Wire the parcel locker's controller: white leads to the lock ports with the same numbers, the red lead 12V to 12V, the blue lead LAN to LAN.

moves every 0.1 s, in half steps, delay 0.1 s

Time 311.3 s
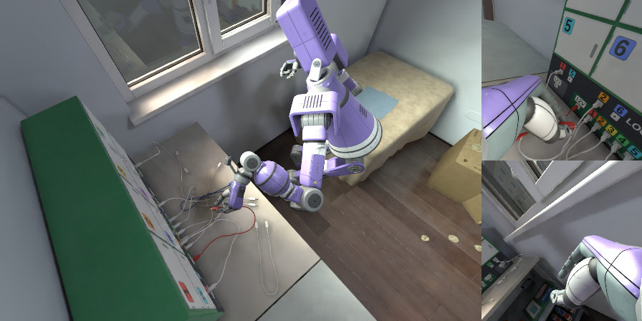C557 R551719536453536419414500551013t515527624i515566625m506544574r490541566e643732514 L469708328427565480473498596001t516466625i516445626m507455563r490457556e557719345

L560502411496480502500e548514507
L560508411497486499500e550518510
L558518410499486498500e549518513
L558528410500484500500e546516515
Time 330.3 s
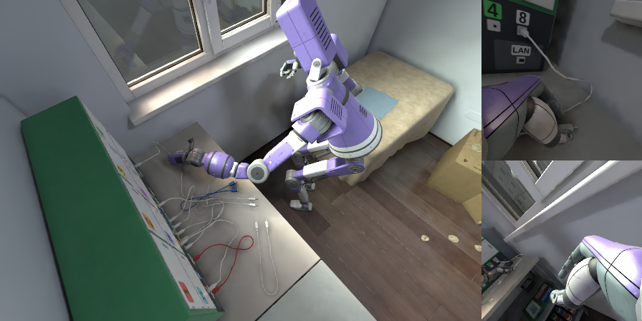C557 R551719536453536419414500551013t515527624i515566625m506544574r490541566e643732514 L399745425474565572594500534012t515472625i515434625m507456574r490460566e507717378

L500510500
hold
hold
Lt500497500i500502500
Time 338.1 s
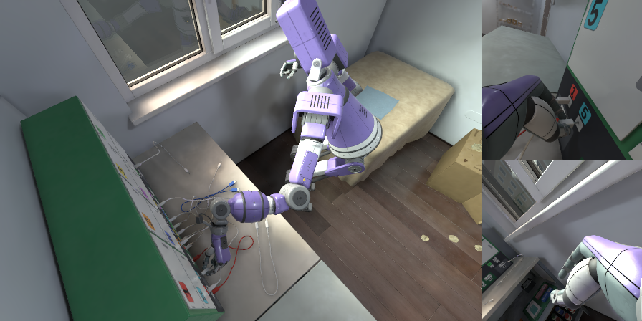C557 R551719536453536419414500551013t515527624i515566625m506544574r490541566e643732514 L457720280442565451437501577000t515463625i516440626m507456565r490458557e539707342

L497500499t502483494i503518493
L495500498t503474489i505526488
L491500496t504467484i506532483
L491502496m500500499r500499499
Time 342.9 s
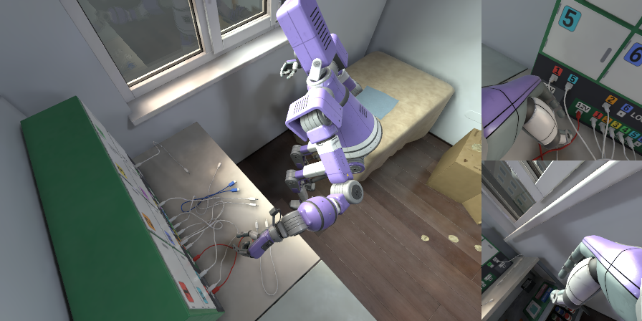C557 R551719536453536419414500551013t515527624i515566625m506544574r490541566e643732514 L485717304422552534539500592012t515472624i515434626m506456574r490460566e593716349

L521518510497540495500
L519518511497538495500
L518516509498538496500
L516516510496540497500
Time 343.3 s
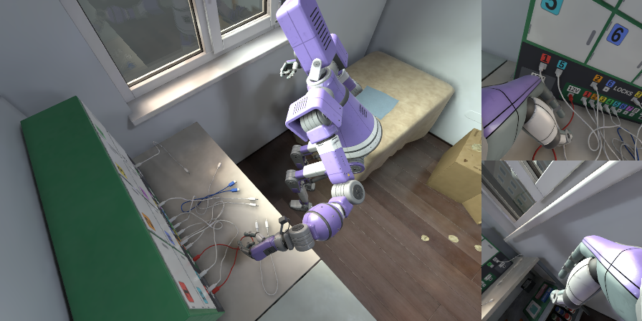C557 R551719536453536419414500551013t515527624i515566625m506544574r490541566e643732514 L491722307438556555566500575012t515472624i515434626m506456574r490460566e592713346

L516518510496540497500
L515518508495540496500
L517518507495538496500
L515518508494538496500
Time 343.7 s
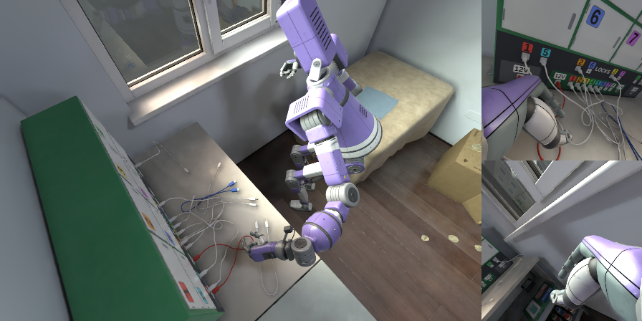C557 R551719536453536419414500551013t515527624i515566625m506544574r490541566e643732514 L494725309454558567583500556012t515472624i515434626m506456574r490460566e587712344

L516520510495538498500
L516522510495538498500
L518526509494538496500
L516526510494538496500
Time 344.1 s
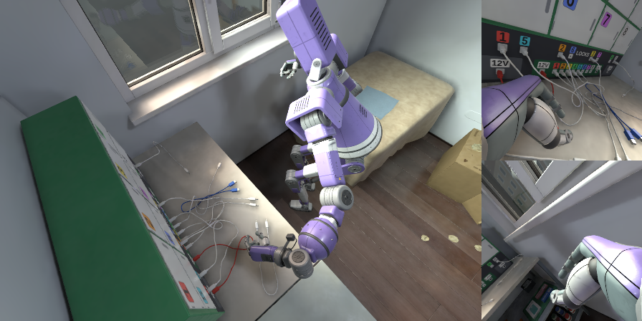C557 R551719536453536419414500551013t515527624i515566625m506544574r490541566e643732514 L499730311478562575596500528012t515472624i515434626m506456574r490460566e577708339

L515528508496534497500
L513530507497528499500
L507528505497518499500
L505526504497510499500
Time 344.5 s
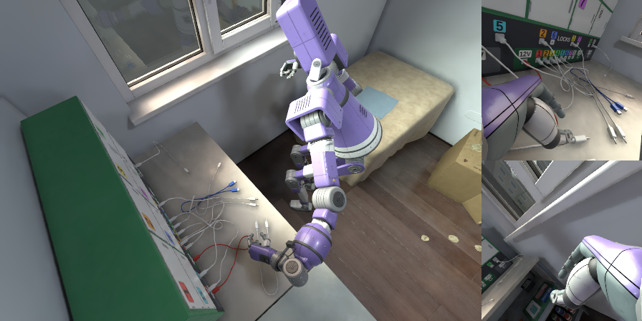C557 R551719536453536419414500551013t515527624i515566625m506544574r490541566e643732514 L503736313493564577600500509012t515472624i515434626m506456574r490460566e571706337

L503516501
hold
hold
hold
L498504510
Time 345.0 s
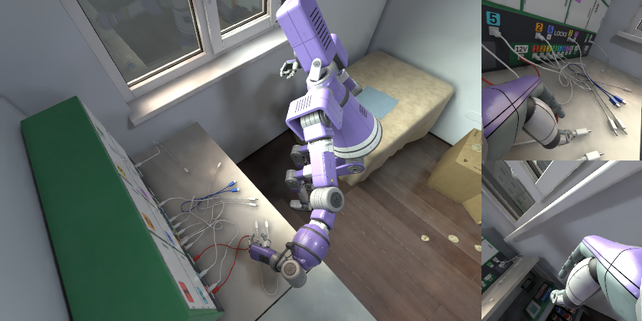C557 R551719536453536419414500551013t515527624i515566625m506544574r490541566e643732514 L503738313495565576600500506012t515472624i515434626m506456574r490460566e569706337

L497508521
L499512534
L498514541
L498518539
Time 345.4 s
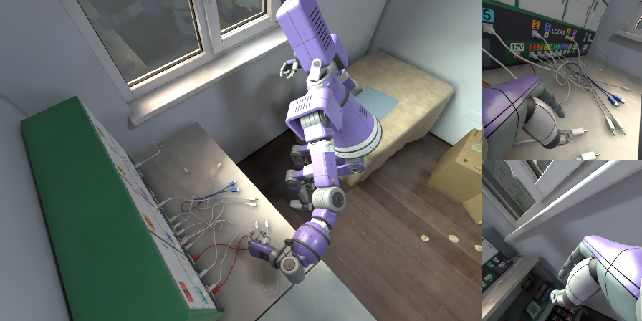C557 R551719536453536419414500551013t515527624i515566625m506544574r490541566e643732514 L503740317495565576600500506012t515472624i515434626m506456574r490460566e572709339

L498522532
L499524521
L499522512
L500520504
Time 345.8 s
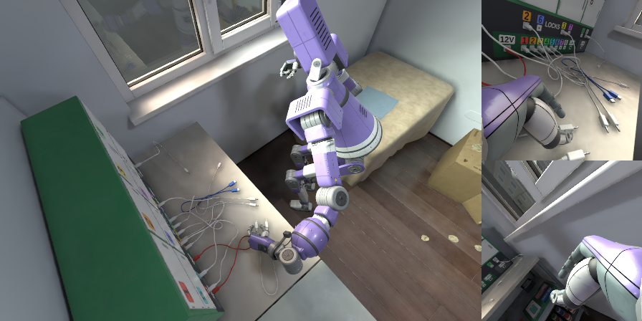C557 R551719536453536419414500551013t515527624i515566625m506544574r490541566e643732514 L502745324495565576600500506012t515472624i515434626m506456574r490460566e577714343

L500514500
L500508500
hold
hold
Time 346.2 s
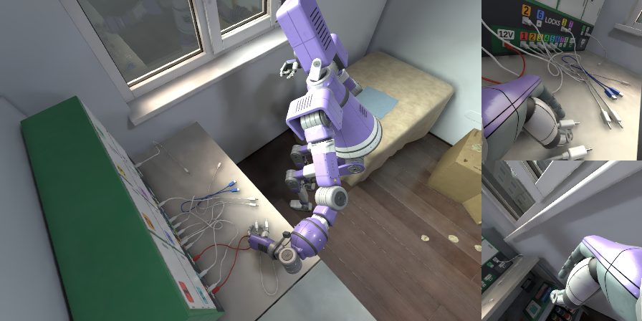C557 R551719536453536419414500551013t515527624i515566625m506544574r490541566e643732514 L502747325495565576600500506012t515472624i515434626m506456574r490460566e576715343

Lt500498500i500504499
Lt500496501i500506500
Lt500496500
Lt500495500i500505500
Lt500494500i501506500
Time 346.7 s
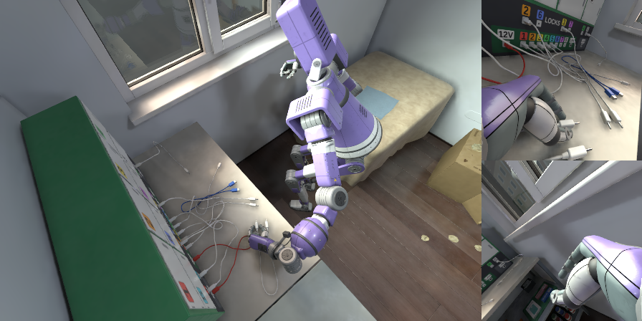C557 R551719536453536419414500551013t515527624i515566625m506544574r490541566e643732514 L502747325495565576600500506005t515468624i515440626m506456574r490460566e577715343

Li501506500
Lt499499500i500503500
Lt500492498i501509498m500500499r500500499
Lt500486496i502514495m500500497r500500497
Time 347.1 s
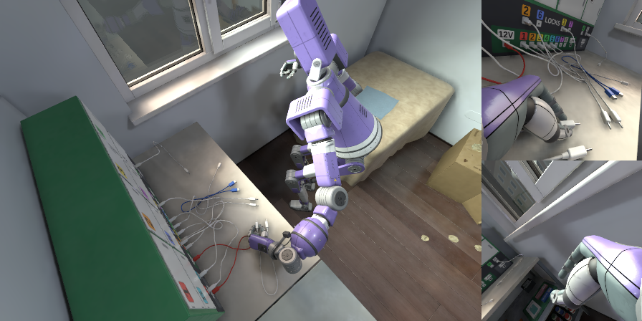C557 R551719536453536419414500551013t515527624i515566625m506544574r490541566e643732514 L502747325495565576600500506002t515466625i516442626m506456574r490460566e577715343

Lt501482494i503518493
Lm500500497r500500497
Lm500500497r500500497
Lt500487496i502512496m500500497
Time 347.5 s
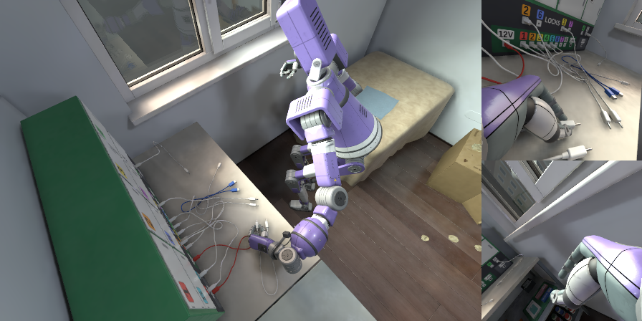C557 R551719536453536419414500551013t515527624i515566625m506544574r490541566e643732514 L502747325495565576600500506001t516465625i516444626m506456570r490459562e576715343

Lt500491497i501509497m500500497r500500497
Lm500500497
L500498500m500500497r500499497
L500486500
L498470501500496500500r500499499
